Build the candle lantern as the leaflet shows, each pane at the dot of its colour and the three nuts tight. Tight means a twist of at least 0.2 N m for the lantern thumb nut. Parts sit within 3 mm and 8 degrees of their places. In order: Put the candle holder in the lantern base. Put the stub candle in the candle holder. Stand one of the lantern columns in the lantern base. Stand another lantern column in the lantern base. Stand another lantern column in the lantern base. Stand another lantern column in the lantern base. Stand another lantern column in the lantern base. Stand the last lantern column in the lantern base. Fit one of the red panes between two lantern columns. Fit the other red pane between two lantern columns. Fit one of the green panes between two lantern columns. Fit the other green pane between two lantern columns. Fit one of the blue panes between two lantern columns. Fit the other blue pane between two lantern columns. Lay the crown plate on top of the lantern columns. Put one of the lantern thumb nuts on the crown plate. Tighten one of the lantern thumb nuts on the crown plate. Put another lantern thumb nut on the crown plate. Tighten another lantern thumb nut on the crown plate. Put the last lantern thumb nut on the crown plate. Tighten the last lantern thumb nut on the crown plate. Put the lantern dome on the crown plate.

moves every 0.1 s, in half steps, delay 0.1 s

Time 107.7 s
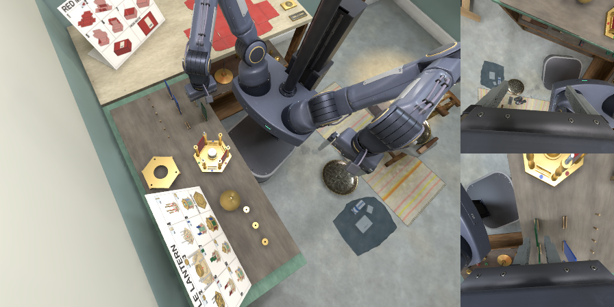C570 R481693374500600500413500450026e492599443 L591653300500600500429500570110e648603353

hold
R500504500e492506502
R499520502e483510496
R499538502e475512491
R501548503
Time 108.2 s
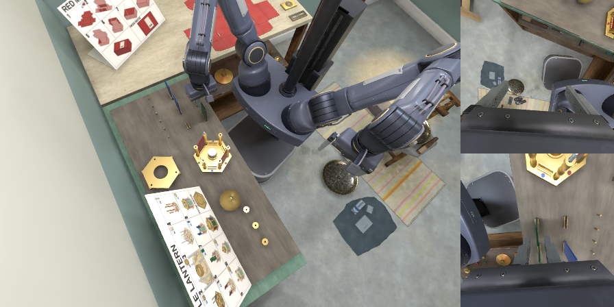C570 R481694374500600500414500450026e491600444 L591653300500600500429500570110e648604353

R502546501500500500474
R502528501
R502510501
hold
hold
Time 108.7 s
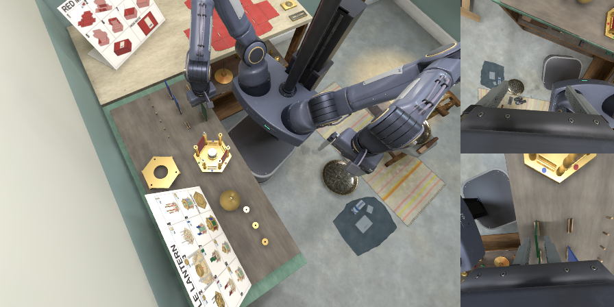C570 R481703374500600500414500450026e486603440 L591653300500600500429500570110e648604353

hold
hold
hold
hold
R501482503
R500460500
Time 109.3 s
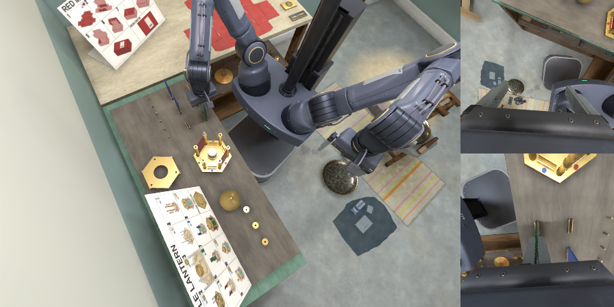C570 R481703374500600500414500450003e486603440 L591653300500600500429500570110e648604353

R502430494
R504412483
R506410458
R507420435
R508430419
